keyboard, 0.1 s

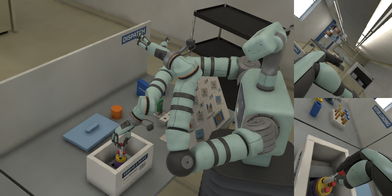R -30 1007 1195, 1 100 1, -96 1 -27, 5, tips 13 31 104, 18 49 105, 3 49 105. L 64 530 1216, -9 -8 99, 99 9 10, 81, tips 13 10 103, 18 -89 104, 3 -89 105. Base. Camera 2036, 4 54 84, 100 -7 0

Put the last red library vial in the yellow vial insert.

R> f4 x5
